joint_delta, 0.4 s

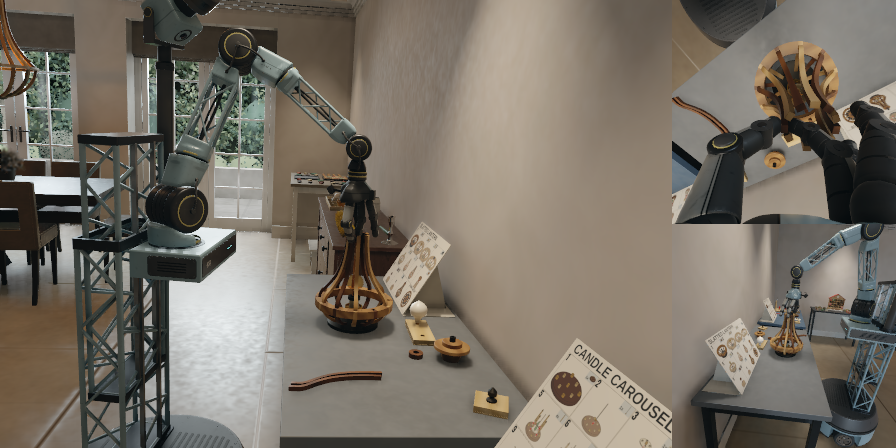R joints -58 20 -46 117 18 50 -63, 572 172 312, 0 -1 -100, 42 91 -1, 3, tips 0 -14 175, 30 95 176, 0 13 177, -30 98 175. Torso joints 493. Base. Camera 655 -1475 674, -8 98 -20, 99 10 5

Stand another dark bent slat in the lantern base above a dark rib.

R502502502502502497498497t500509496i500500500m500484493r500500500 B500500500
